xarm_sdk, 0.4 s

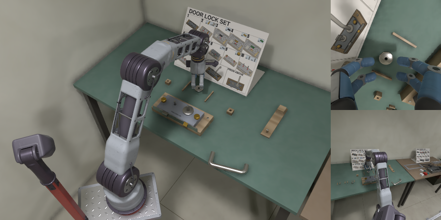R 740 -417 46, -1 1 -100, -96 29 1, 44, tips 19 -30 131, 18 30 130, -18 30 130, -18 -29 130. Base. Camera -295 -185 1143, 64 -3 -77, -17 -98 -10
arm.set_servo_cartesian([739.8, -416.9, 45.9, 179.5, 0.2, -106.8])
arm.set_gripper_position(294)
arm.move_thumb(18.6, -29.9, 130.6)
arm.move_index(18.4, 29.8, 130.2)
arm.move_middle(-18.4, 29.8, 130.1)
arm.move_ring(-18.4, -29.5, 130.3)
base.move(0.0, 0.0, 0.0)

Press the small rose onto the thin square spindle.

arm.set_servo_cartesian([738.7, -416.8, 38.1, 179.6, 0.2, -106.9])
arm.set_gripper_position(297)
arm.move_thumb(18.1, -30.4, 130.1)
arm.move_index(18.4, 30.0, 130.3)
arm.move_middle(-18.4, 30.1, 130.2)
arm.move_ring(-18.4, -30.2, 130.0)
